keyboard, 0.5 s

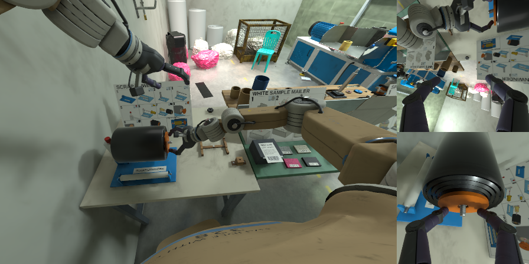R -125 478 376, -76 61 24, -8 -45 89, 55, tips 0 -36 146, 0 36 147. L -85 201 390, 36 75 55, -93 27 25, 88, tips 0 53 146, 0 -52 146. Base. Head -21 47. Camera 624, 0 74 68, 100 0 0

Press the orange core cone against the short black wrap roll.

R> d6 f1 w1 L> a1
